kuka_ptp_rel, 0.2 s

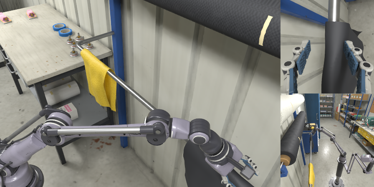R joints 48 48 77 3 50 -132, 519 -561 1133, 46 -45 -76, -86 0 -52, 62. Camera 57 -682 1753, 47 62 -63, 79 -61 0

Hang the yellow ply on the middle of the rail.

PTP_REL {A1 -0.03, A2 -1.72, A3 -0.23, A4 -0.02, A5 0.00, A6 0.03}
GRIP(65.2)
